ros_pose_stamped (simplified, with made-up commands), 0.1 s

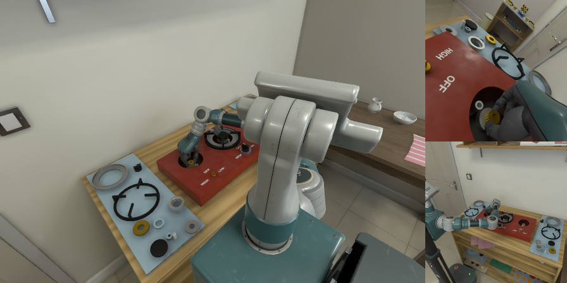R 556 -228 905, 0 2 -100, 6 100 2, 11, tips 17 28 125, 16 63 125, 7 45 70, -10 42 62, -22 40 56. Base. Camera -24 183 1558, 57 -55 -61, -71 -70 -4
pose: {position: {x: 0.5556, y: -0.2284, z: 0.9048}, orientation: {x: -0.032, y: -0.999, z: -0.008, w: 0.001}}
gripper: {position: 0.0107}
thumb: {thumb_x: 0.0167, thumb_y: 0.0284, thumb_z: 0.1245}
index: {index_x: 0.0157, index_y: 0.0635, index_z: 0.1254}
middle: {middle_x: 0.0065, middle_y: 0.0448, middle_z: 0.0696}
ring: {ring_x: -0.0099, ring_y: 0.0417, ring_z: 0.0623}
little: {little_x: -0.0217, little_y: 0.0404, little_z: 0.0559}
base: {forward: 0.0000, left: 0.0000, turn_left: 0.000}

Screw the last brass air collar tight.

pose: {position: {x: 0.5550, y: -0.2287, z: 0.9050}, orientation: {x: -0.032, y: -0.999, z: -0.008, w: 0.002}}
gripper: {position: 0.0165}
thumb: {thumb_x: 0.0175, thumb_y: 0.0243, thumb_z: 0.1240}
index: {index_x: 0.0149, index_y: 0.0684, index_z: 0.1253}
middle: {middle_x: 0.0065, middle_y: 0.0448, middle_z: 0.0688}
ring: {ring_x: -0.0100, ring_y: 0.0417, ring_z: 0.0624}
little: {little_x: -0.0212, little_y: 0.0404, little_z: 0.0555}
base: {forward: 0.0001, left: -0.0001, turn_left: 0.000}
